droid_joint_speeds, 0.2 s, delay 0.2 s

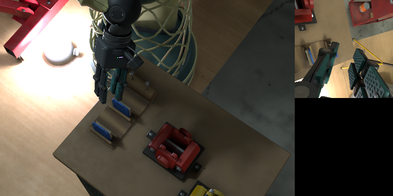R joints 136 17 67 113 97 71 52, 665 86 241, 51 -7 -86, 52 -77 37, 30. Torso joints 535. Camera 1081 286 1226, -39 -9 -92, -22 97 -1

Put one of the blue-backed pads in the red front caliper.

[-0.45, -0.42, -0.10, -0.87, 0.65, 0.85, -1.21, 0.73, -0.001]
